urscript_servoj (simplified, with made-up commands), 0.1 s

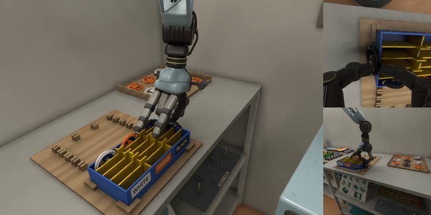R joints -40 40 -53 128 62 48 -156, 554 13 940, -1 17 -99, -12 98 17, 13, tips 0 -20 158, 30 124 157, 0 17 160, -30 124 157. Torso joints 550. Base. Camera 136 476 1339, 62 -62 -49, -73 -68 -5
servoj([-0.6954, 0.7003, -0.9255, 2.2342, 1.0798, 0.8326, -2.7151])
rq_move(234)
set_thumb([0.000, -0.020, 0.158])
set_index([0.030, 0.124, 0.157])
set_middle([0.000, 0.017, 0.160])
set_ring([-0.030, 0.124, 0.157])
set_torso([0.550])
set_base([0.000, 0.000, 0.0000])

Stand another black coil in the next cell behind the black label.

rq_move(235)
set_thumb([0.000, -0.018, 0.158])
set_middle([0.000, 0.015, 0.160])
set_base([0.000, 0.000, 0.0002])
